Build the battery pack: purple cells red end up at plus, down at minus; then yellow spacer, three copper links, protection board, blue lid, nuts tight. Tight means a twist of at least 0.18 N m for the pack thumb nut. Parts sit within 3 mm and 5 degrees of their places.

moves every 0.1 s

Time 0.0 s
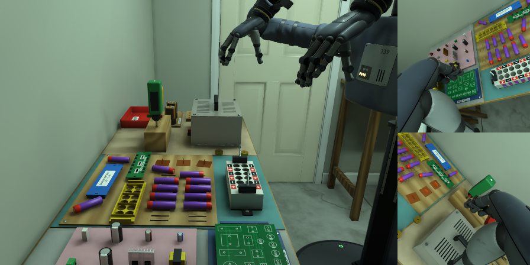C521 R535538506500600500404500472096t515488623i521606624m504606625r487607622l472604602e558515590 L566534417500600500596500528096t515512623i521394624m504394625r487393622l472396602e638517366

hold
B504500495
B513500482
B525499465
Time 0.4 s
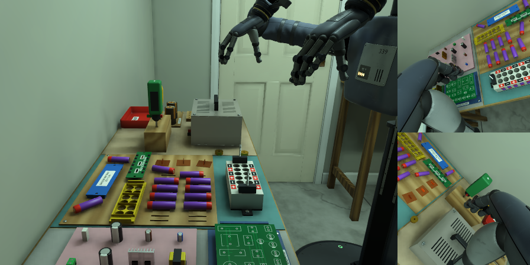C521 R534537508499600500403499474096t515488623i521606624m504606625r487607622l472604602e557515592 L564534418500600500596500526096t515512623i521394624m504394625r487393622l472396602e633517365

R495502501 L495502501 B535498449
R494503502 L493502502 B543498439
R497502503 B547497435
B546497435
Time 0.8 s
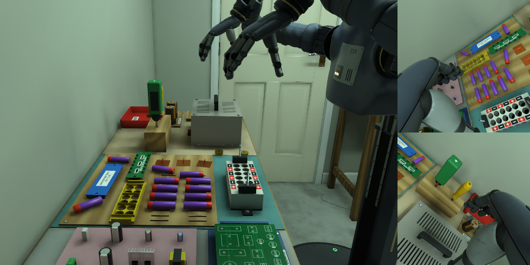C521 R517538530500600500400500494096t515488623i521606624m504606625r487607622l472604602e557515605 L527534436500600500600500506096t515512623i521394624m504394625r487393622l472396602e592517369

L502499501 B542498441
B535498453
B525499465
B512499483
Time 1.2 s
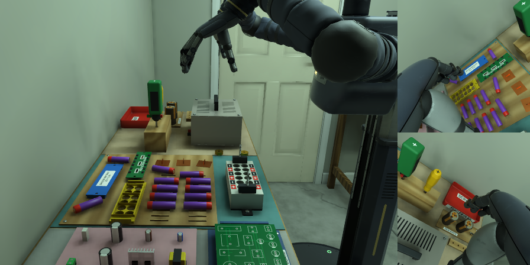C521 R508538547500600500400500507096t515488623i521606624m504606625r487607622l472604602e559515617 L506534452501600500600499493096t515512623i521394624m504394625r487393622l472396602e558517378

R503498497 L504498497
hold
hold
hold
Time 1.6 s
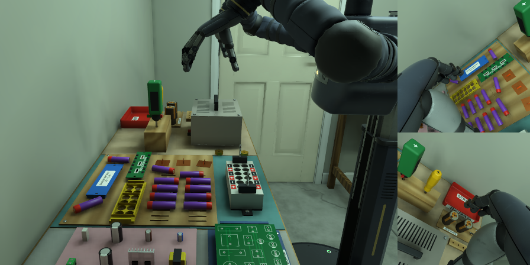C521 R509537545500600500400500506096t515488623i521606624m504606625r487607622l472604602e558515617 L508534450500600500600500494096t515512623i521394624m504394625r487393622l472396602e557517378

hold
hold
hold
hold
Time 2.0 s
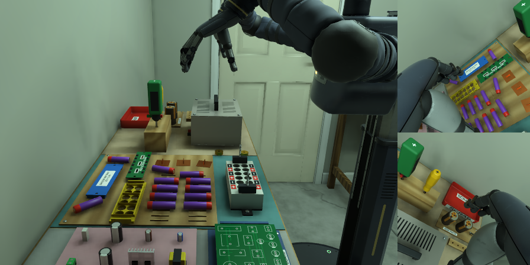C521 R509538546500600500400500507096t515488623i521606624m504606625r487607622l472604602e559515617 L507534451500600500600500494096t515512623i521394624m504394625r487393622l472396602e557517378

hold
B500500500
Lm500503500
Li498500500m500520498r500513502l500503502
